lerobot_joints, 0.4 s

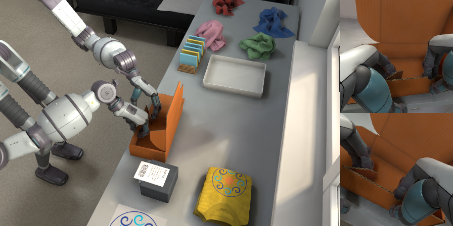R joints 61 39 -56 113 20 -79 58, 680 -108 768, 0 0 -100, 100 2 0, 0, tips 22 46 153, 30 63 153, 6 64 154. L joints 36 21 -29 113 22 -58 56, 664 -11 768, 7 -62 -78, -99 -11 -1, 57, tips 21 -22 153, 30 -104 154, 6 -94 154. Torso joints 448. Base. Camera 1067 -850 1830, -21 63 -75, 95 32 0
{"right_j1.pos": 61.4, "right_j2.pos": 39.0, "right_j3.pos": -55.8, "right_j4.pos": 113.4, "right_j5.pos": 19.6, "right_j6.pos": -79.0, "right_j7.pos": 57.8, "right_grip.pos": 0, "right_thumb_x.pos": 21.6, "right_thumb_y.pos": 45.9, "right_thumb_z.pos": 152.5, "right_index_x.pos": 29.7, "right_index_y.pos": 63.4, "right_index_z.pos": 152.9, "right_middle_x.pos": 6.2, "right_middle_y.pos": 64.5, "right_middle_z.pos": 154.3, "left_j1.pos": 36.1, "left_j2.pos": 21.0, "left_j3.pos": -28.7, "left_j4.pos": 112.9, "left_j5.pos": 21.9, "left_j6.pos": -58.4, "left_j7.pos": 55.9, "left_grip.pos": 48, "left_thumb_x.pos": 20.9, "left_thumb_y.pos": -22.3, "left_thumb_z.pos": 152.8, "left_index_x.pos": 29.8, "left_index_y.pos": -104.1, "left_index_z.pos": 154.2, "left_middle_x.pos": 6.0, "left_middle_y.pos": -94.5, "left_middle_z.pos": 154.3, "t1.pos": 448.1, "forward.pos": 0.0, "left.pos": 0.0, "turn_left.pos": 0.0}

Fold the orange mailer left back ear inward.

{"right_j1.pos": 61.2, "right_j2.pos": 38.9, "right_j3.pos": -55.9, "right_j4.pos": 113.0, "right_j5.pos": 19.5, "right_j6.pos": -78.7, "right_j7.pos": 57.9, "right_grip.pos": 0, "right_thumb_x.pos": 21.6, "right_thumb_y.pos": 64.9, "right_thumb_z.pos": 145.5, "right_index_x.pos": 29.7, "right_index_y.pos": 54.4, "right_index_z.pos": 149.9, "right_middle_x.pos": 6.2, "right_middle_y.pos": 55.5, "right_middle_z.pos": 149.3, "left_j1.pos": 37.2, "left_j2.pos": 29.5, "left_j3.pos": -25.8, "left_j4.pos": 110.3, "left_j5.pos": 38.8, "left_j6.pos": -51.0, "left_j7.pos": 49.5, "left_grip.pos": 46, "left_thumb_x.pos": 21.0, "left_thumb_y.pos": -22.0, "left_thumb_z.pos": 152.9, "left_index_x.pos": 29.8, "left_index_y.pos": -99.1, "left_index_z.pos": 154.2, "left_middle_x.pos": 6.2, "left_middle_y.pos": -94.6, "left_middle_z.pos": 154.3, "t1.pos": 447.9, "forward.pos": 0.0, "left.pos": 0.0, "turn_left.pos": 0.0}
